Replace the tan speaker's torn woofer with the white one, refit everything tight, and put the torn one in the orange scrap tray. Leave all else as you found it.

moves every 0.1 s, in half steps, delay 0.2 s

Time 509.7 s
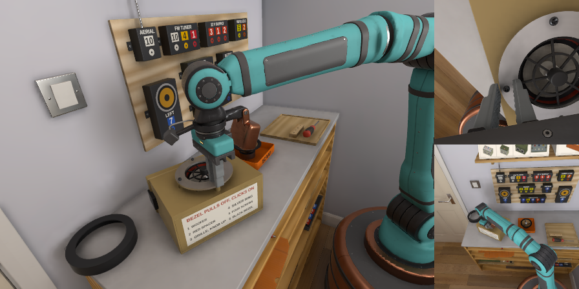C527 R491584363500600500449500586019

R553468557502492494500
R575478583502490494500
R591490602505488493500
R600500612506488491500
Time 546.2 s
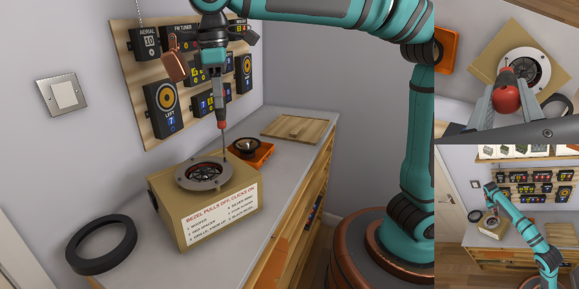C527 R497545386500600499483499401030

R502504501503642499500
R502504501503606499500
R504504501503564499500
hold
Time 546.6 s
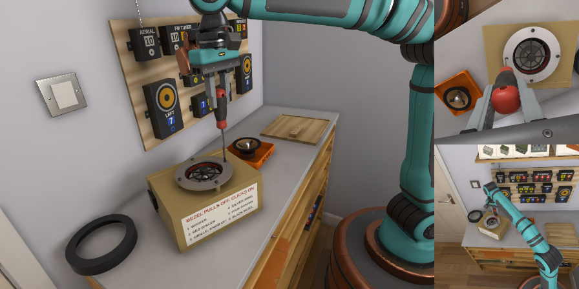C527 R497545386500600499415499447030

R503504503
hold
hold
R502504501501544498500
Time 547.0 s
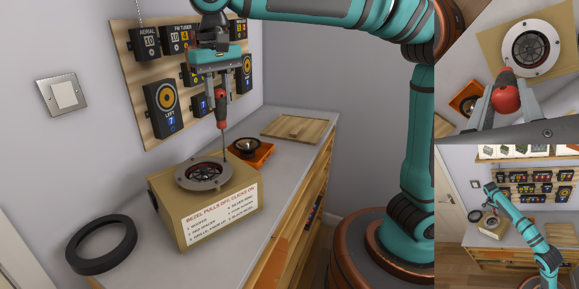C527 R497545386500600499410499457030

R502504501503586499500
R502504501503618499500
R502504501501632498500
R501504503501636498500
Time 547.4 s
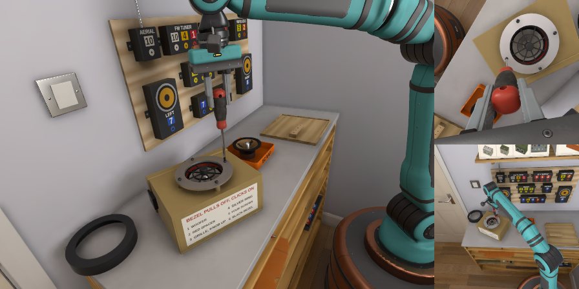C527 R497545386500600499402500482030

R501504503501632498500
R502504501501598498500
R502504501
hold
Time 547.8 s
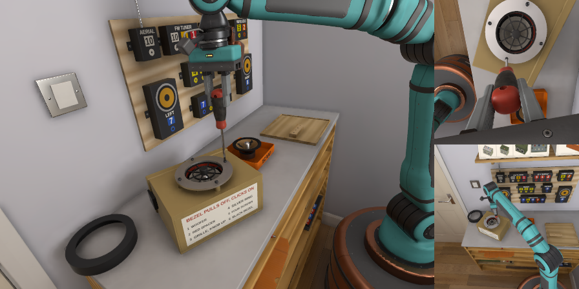C527 R497545386500600499417500556030

hold
hold
hold
R502496501
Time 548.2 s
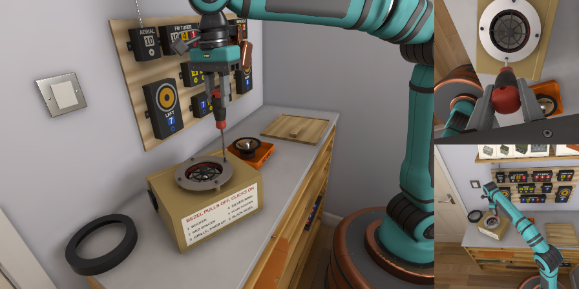C527 R497545386500600499423500564030

R502490501500494500500
R504488501500458500500
R504488500500414500500
R506490500500380500500
R504494500500364500500
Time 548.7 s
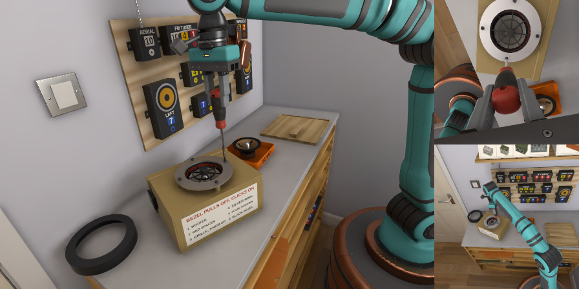C527 R497545386500600500420500559030

R504496501499358502500
R504496501499356502500
R504496501499354502500
R506498502499354502500
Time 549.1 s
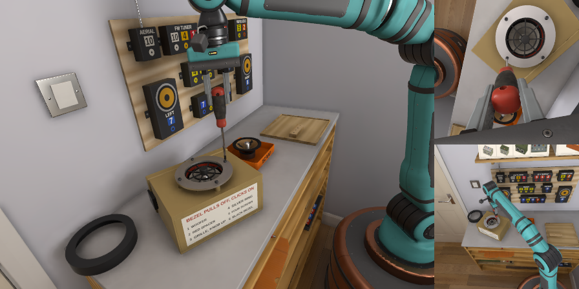C527 R497544386501600500401501485030

R506498502499354502500
R506498502500354500500
R503496503500354500500
R503496503500354500500
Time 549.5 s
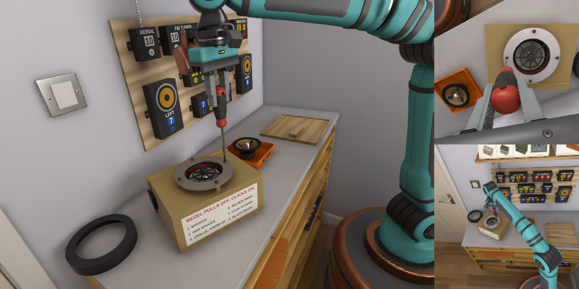C527 R497544386500600500442500418030

R503498503500354500500
R503498503499354502500
R504498501498354499500
R501498503498362499500
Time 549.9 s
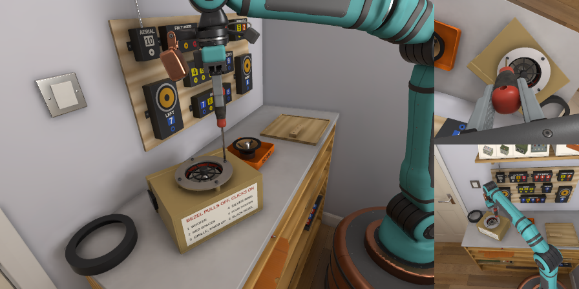C527 R497544386500600500509500400030

R502504501500400500500
R502510501500448500500
R504508501500512500500
R504506501500564500500
